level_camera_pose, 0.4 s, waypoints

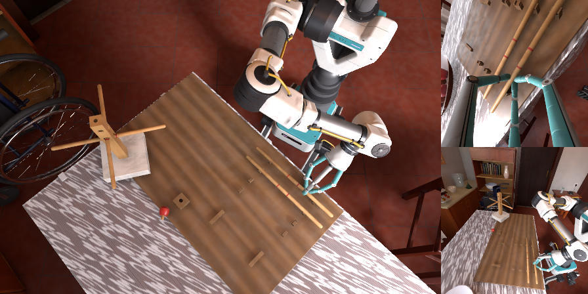R 289 1050 257, -45 79 -43, 57 62 54, 6, tips 0 -16 198, 3 4 198, -5 4 198. Base. Camera 1083, 0 93 37, 100 0 0
R572762314455579457557562554006t500500500i500500500m500500500 B500500500

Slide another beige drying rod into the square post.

R572754314455579457557562554005t500512496i485490493m514492494
